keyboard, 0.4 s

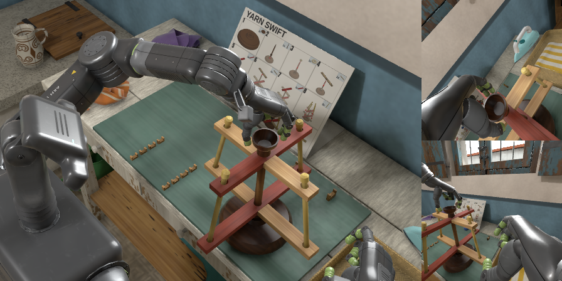R 229 795 475, -38 71 59, 59 -31 75, 33, tips 15 13 110, 15 80 110, 7 43 74, -10 40 66, -21 39 60. L 121 780 757, 0 100 0, -96 0 -29, 64, tips 15 -7 124, 24 -86 125, 7 -86 125, -10 -40 66, -21 -39 59. Base. Camera 1119, 0 72 69, 100 0 0

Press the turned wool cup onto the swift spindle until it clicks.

L> a2 r15 s1
